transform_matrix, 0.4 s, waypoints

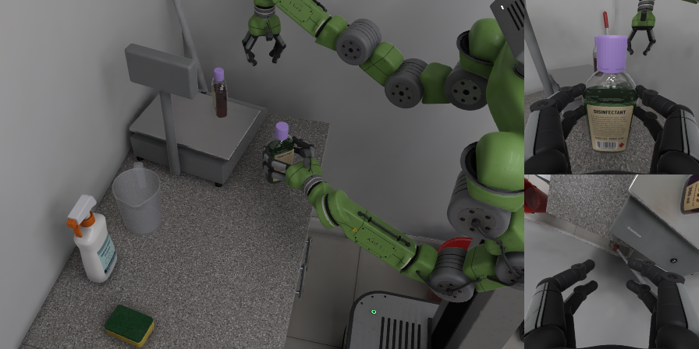R 650 -407 200, 0 0 -100, 91 41 0, 46, tips 18 -31 146, 18 31 146, -18 30 146, -18 -30 146. L 521 -57 165, 64 -76 -11, -76 -65 0, 67, tips 18 40 146, 18 -44 146, -18 -46 147, -18 42 146. Camera 368 967 1178, 13 -67 -73, -98 -22 2
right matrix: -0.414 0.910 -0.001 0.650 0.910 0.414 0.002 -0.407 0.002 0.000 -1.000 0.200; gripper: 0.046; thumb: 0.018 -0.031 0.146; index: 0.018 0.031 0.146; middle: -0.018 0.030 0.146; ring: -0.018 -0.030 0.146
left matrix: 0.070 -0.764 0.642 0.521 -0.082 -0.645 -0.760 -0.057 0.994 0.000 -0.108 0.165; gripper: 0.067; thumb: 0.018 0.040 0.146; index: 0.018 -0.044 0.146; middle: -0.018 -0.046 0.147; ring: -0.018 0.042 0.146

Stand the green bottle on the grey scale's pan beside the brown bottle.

right matrix: -0.414 0.910 -0.001 0.649 0.910 0.414 0.003 -0.407 0.003 0.000 -1.000 0.200; ring: -0.018 -0.030 0.147
left matrix: 0.062 -0.775 0.629 0.570 -0.080 -0.632 -0.771 -0.078 0.995 -0.002 -0.101 0.232; gripper: 0.052; thumb: 0.019 0.003 0.134; index: 0.018 0.009 0.127; middle: -0.018 0.009 0.128; ring: -0.018 -0.011 0.126
